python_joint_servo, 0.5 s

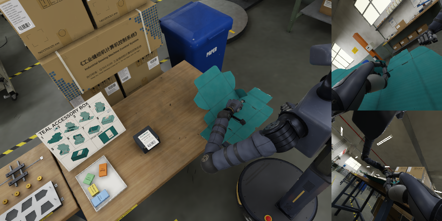R joints -28 18 10 83 128 -90 -121, 249 -184 752, 31 85 -42, 17 38 91, 0, tips 33 78 94, 29 110 122, 6 40 64, -10 38 59, -22 38 54. L joints 36 44 -68 110 75 -25 -30, 433 11 830, 15 -40 -90, -27 86 -43, 0, tips 33 -78 95, 29 -110 121, 6 -40 64, -10 -37 58, -22 -37 54. Torso joints 701. Base. Camera -107 773 2047, 55 -28 -79, -60 -79 -14
right.servo_j([-0.494, 0.308, 0.170, 1.445, 2.240, -1.572, -2.110])
right.gripper.move(0.000)
right.move_thumb(0.033, 0.078, 0.094)
right.move_index(0.029, 0.110, 0.122)
right.move_middle(0.006, 0.040, 0.064)
right.move_ring(-0.010, 0.038, 0.059)
right.move_little(-0.022, 0.038, 0.054)
left.servo_j([0.630, 0.775, -1.194, 1.914, 1.301, -0.430, -0.519])
left.gripper.move(0.000)
left.move_thumb(0.033, -0.078, 0.095)
left.move_index(0.029, -0.110, 0.121)
left.move_middle(0.006, -0.040, 0.064)
left.move_ring(-0.010, -0.037, 0.058)
left.move_little(-0.022, -0.037, 0.054)
torso.move(0.701)
base.move(0.000, 0.000, 0.000)

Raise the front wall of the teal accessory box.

right.servo_j([-0.304, 0.113, -0.002, 1.083, 2.297, -1.639, -2.400])
right.move_ring(-0.010, 0.037, 0.059)
left.servo_j([0.590, 0.671, -1.143, 1.646, 1.807, -0.589, -1.182])
left.move_index(0.028, -0.109, 0.122)
left.move_middle(0.006, -0.041, 0.064)
left.move_ring(-0.010, -0.038, 0.058)
